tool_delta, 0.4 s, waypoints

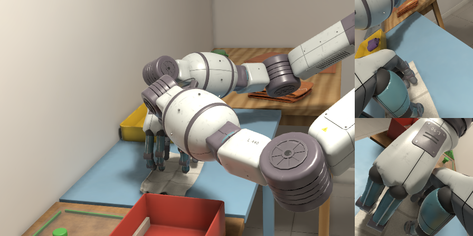R -82 603 1391, 1 100 1, -27 1 -96, 47, tips 21 24 153, 30 92 155, 6 92 154. L -7 605 1369, 0 100 -2, -28 -2 -96, 48, tips 21 -24 153, 30 -92 154, 6 -92 155. Base. Camera 645, -2 33 94, 100 6 0

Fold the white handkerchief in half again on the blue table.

R500501523500500499501t500500500i500500500m500500500 L500502522500500499501t500500500i500500500m500500500 B500500500
